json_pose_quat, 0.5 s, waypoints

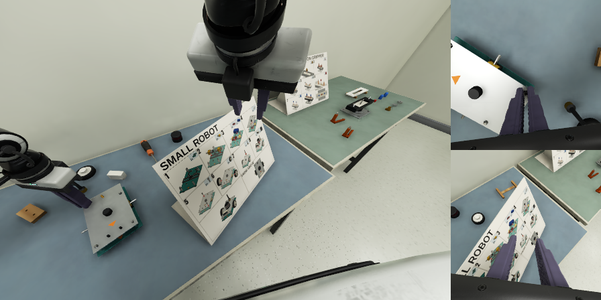R 416 -123 1203, 50 -29 -82, -51 -86 -1, 36. L 449 385 910, 0 1 -100, 31 95 1, 8. Base. Camera 149 -17 1372, 68 -14 -72, -20 -98 0
{"right": {"position": [0.416, -0.123, 1.203], "rotation": [0.076, 0.921, -0.250, 0.290], "gripper": 0.036}, "left": {"position": [0.449, 0.385, 0.910], "rotation": [0.001, -0.154, -0.988, -0.007], "gripper": 0.008}, "base": [0.000, 0.000, 0.000]}

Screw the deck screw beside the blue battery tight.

{"right": {"position": [0.416, -0.122, 1.203]}, "left": {"position": [0.450, 0.386, 0.909], "rotation": [0.006, -0.150, -0.989, -0.007], "gripper": 0.023}}
